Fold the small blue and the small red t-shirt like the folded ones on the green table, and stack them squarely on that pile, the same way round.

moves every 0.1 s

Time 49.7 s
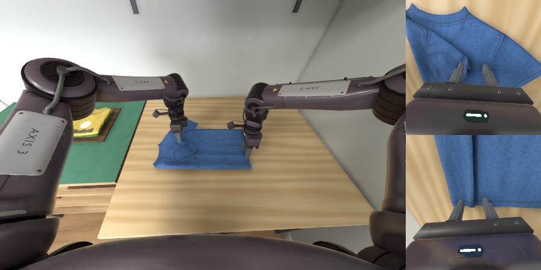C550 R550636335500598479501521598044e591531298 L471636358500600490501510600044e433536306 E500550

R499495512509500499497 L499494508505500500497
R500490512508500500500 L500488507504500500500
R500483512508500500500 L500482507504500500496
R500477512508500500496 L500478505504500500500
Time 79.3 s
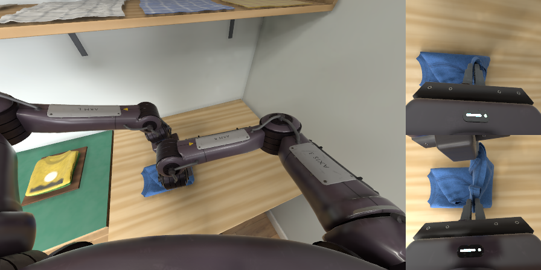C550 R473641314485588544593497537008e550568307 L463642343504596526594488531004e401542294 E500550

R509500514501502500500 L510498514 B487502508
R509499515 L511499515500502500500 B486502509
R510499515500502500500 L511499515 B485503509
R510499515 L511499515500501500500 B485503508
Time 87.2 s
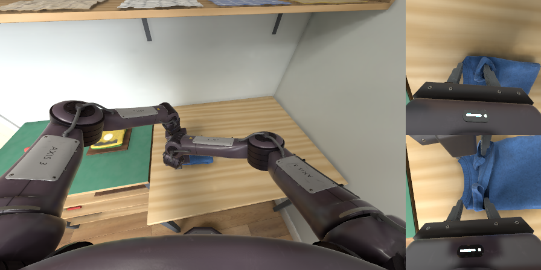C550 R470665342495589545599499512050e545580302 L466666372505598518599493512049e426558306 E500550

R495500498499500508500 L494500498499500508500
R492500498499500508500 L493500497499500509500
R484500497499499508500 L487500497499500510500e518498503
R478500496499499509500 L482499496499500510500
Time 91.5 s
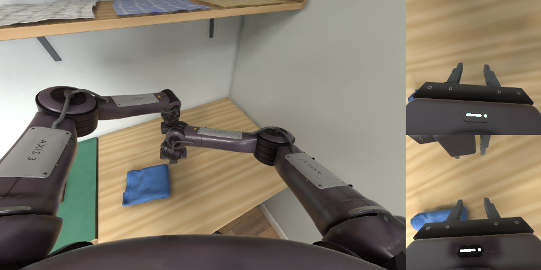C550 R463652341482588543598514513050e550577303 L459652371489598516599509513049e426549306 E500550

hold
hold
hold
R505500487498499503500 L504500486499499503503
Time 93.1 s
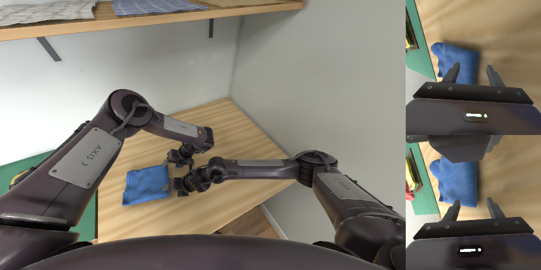C550 R462661302435575511576563518064e582592292 L456661329438578492576562518064e457553308 E500550

R488509497499500508500 L487508497498500508500e516518496
R492504498 L492504498
L497501499500500501500
R499500499
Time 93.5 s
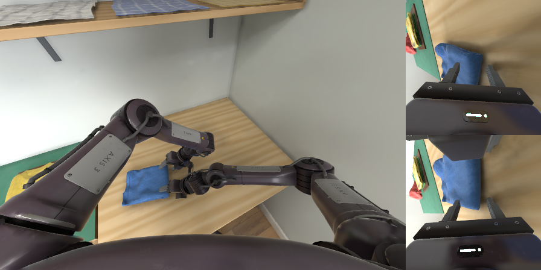C550 R459663302430571510571568518064e581595290 L452663329432573491571568517064e460557307 E500550

hold
hold
hold
R500499499499500500500
R499500499
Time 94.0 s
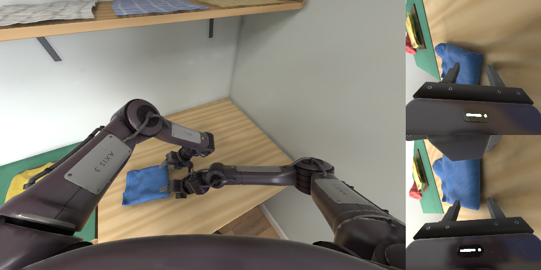C550 R459663302430571510571568517064e581595290 L452663329432573491571568517064e460557307 E500550

R499500500
hold
hold
hold
R497500498 L497500498
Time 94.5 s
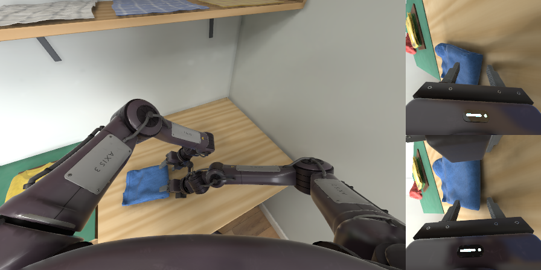C550 R458663302430571509571568517064e581595290 L452663329432573491571568517064e460557307 E500550

R495500498 L494500497
R492499497 L491500497
R490499497 L490500497
R489500497 L490500496
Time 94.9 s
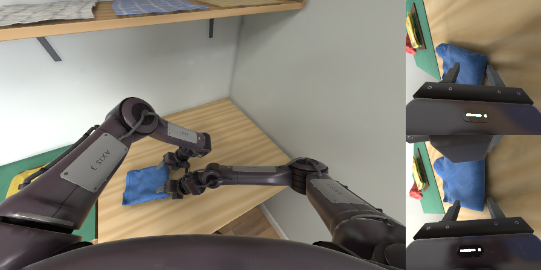C550 R455663301430571509571568517064e578596290 L448664328432573491571568517064e458557307 E500550

R491500497 L490500496
R492499497 L491499497
R494500497501500500492 L494499498500500500492
R497500498 L497500498
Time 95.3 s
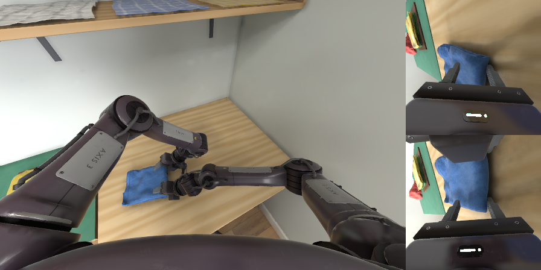C550 R452664300430571510571568517064e575598290 L445664327432573491571568517064e455556308 E500550

R500500499500500500484 L499500499500500500484
R501500499 L501500499
R502501499500500500476 L502501499500500500481
R502501499 L502501499
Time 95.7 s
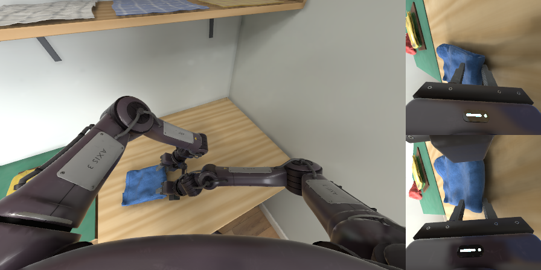C550 R452664300430571510571568517040e575598290 L446664327432573491571568517040e455556308 E500550

R501501499500500500491 L501501499500500501492
R501501499 L501501499
R502501500500500500490 L502501499500500500490
R502501500500500500490 L502500500500500500490
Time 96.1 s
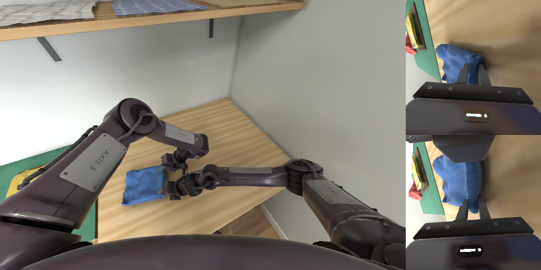C550 R453665300430571510571568517023e576598290 L446665327432573491571569517022e456557307 E500550

R502501500500500500490 L502501500500500500492
R502501499500500500490 L501501499
R502501499500500500490 L501501499501500500490
R502502500 L502501499501500500491
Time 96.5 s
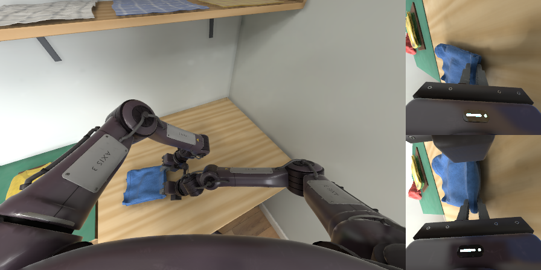C550 R454665300430571510571568517019e576598289 L447666328432573491571569517013e457558307 E500550

R502502500500500500491 L502501499500500499494
R502501500500500500494 L502501500500500500495
R501501500500500500494 L501501500500500500495
R501500499501500500494
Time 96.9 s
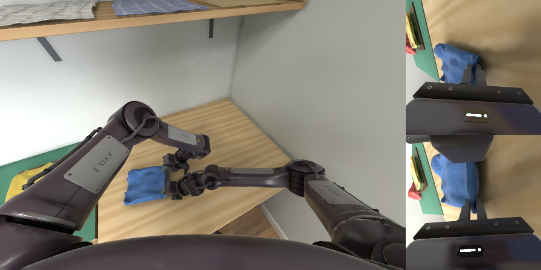C550 R454666301430571510571568517009e577598289 L448667328432573491571568517009e458559307 E500550

Re500497502
R500500499500500500500
hold
hold
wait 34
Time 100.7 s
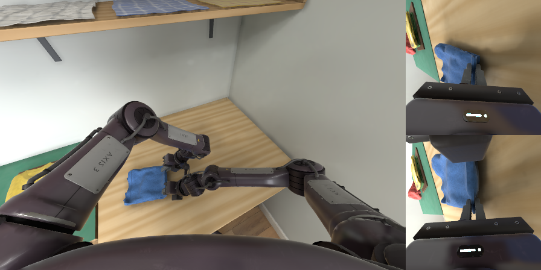C550 R454666301430571510571568517008e577598290 L448667328432573491571568517009e458559307 E500550

R500494499500500498500 L500495499500500498500
R500489499501500497500 L500489499501500497500
R499486499501500496500 L500486499501500496500
R499485499501500495500 L500485499500500495500
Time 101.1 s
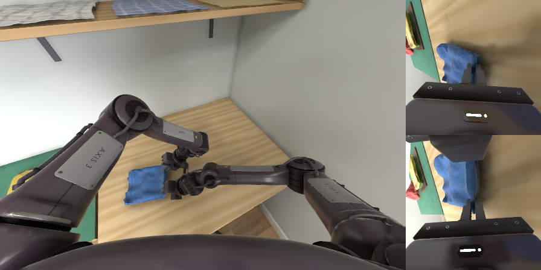C550 R454663301433573510574565518008e576596291 L448663328435576491574565518008e454554308 E500550

R499483499501500495500 L499483499500499495500
R500483499501499494500e491489511 L499481499501499494500
R501481500501499494500e489487512 L500480499501499494500
R501479500501500493500e488488511 L501479499501499494500
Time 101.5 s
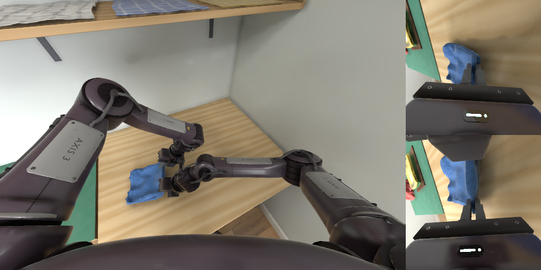C550 R455655301439578511579559519008e573592295 L448655328442581492579558519008e445545308 E500550

R501478498501500493500e485488511 L501478499501499493500
R501476498501499492500 L502476499501499492500
R503475499502498492500 L502474499501498492500
R504473499503498492500 L502472499501497492500e479477492
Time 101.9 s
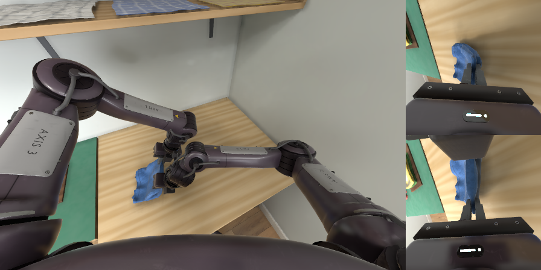C550 R455645301448585512585549522008e566586300 L449645328452587492585548522008e435535306 E500550

R505471499502497491500 L503470498501497492500
R506469499502497491500 L504469498501496491500
R508469499503497491500e482468512 L505468499501496491500e477478487
R509469499503496490500e484457513 L505468499501496491500e483474484
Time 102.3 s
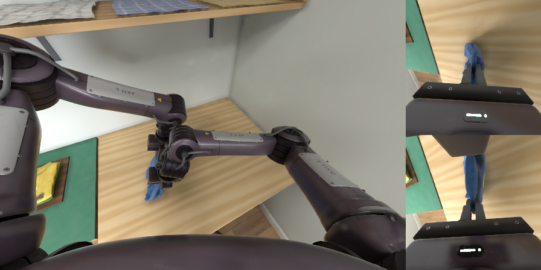C550 R458632301459590514589537527008e558575305 L450632328465593491589536527008e424525301 E500550

R511471500503496490500e485461510 L506470498502496490500e483478484
R512474501503495490500 L507473498502495490500e479486485
R515476503503493492500e497470504 L509476501502492491500e483493489
R519478506503490493500e508462504 L512478503502489492500e489496492
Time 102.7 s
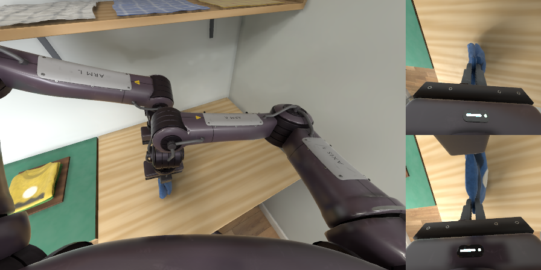C550 R463620302470594515591523536008e554559309 L453620328479598492591522536008e416517294 E500550

R526480510504489493500e516458502 L517479506502488493500e496497496
R530481513504488493500e521457499 L521480508502488493500
R534482515503488493500e526460496 L523482509502488492500
R536483516503488494500e529462492 L524484510502488492500
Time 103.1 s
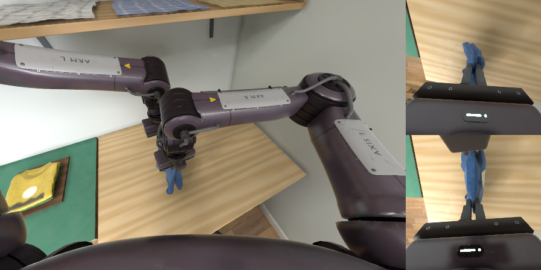C550 R475611308478596516584511552008e562541308 L461611332492599492584511552008e413516292 E500550

R535486517504488494500e528463489 L524486510502488492500
R534489517504488493500e523465487 L523489509502488492500
R532491516504488493500e520466485 L522491508503488493500
R530493516505488494500e518470484 L521493507504488493500
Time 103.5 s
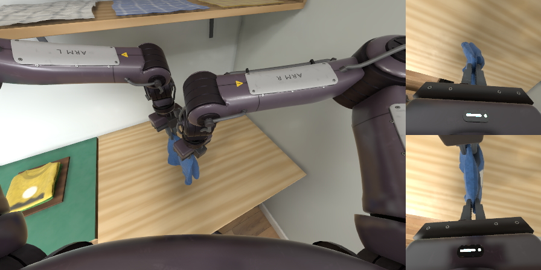C550 R490606316484597518574500568008e573525302 L471606336505600495574499567008e413517292 E500550

R530494516506488495500e519481486 L521494507505488493500
R530494516505488495500e521491489 L521494507505488494500
R530495516505488494500 L521495506504488494500
R529496516505488494500 L521496506504488494500
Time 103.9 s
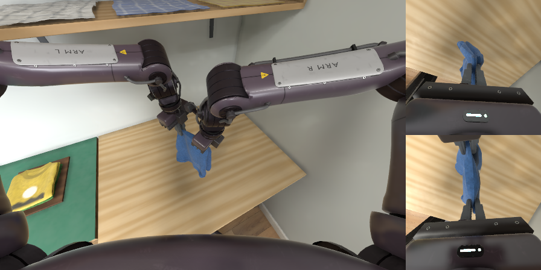C550 R503604324488596523559488580008e582518297 L480604340515599504560488579008e412519293 E500550

R524496515505489495500 L518496504505488494500
R520497512505489495500 L514497502505489494500
R515497509506489495500 L509497500505489495500e494511502
R510497506506489496500 L507497499505489495500e493508500
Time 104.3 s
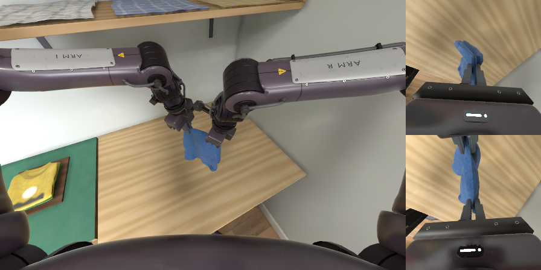C550 R512603330490595529543478587008e588518294 L487603342521597514544478587008e409522293 E500550

R506498505505489497500 L504498497505489496500e493504498
R504498504506490497500 L502498497505490497500
R503498504506491498500 L502498496505491498500
R502499504505491498500 L501498496506491498500
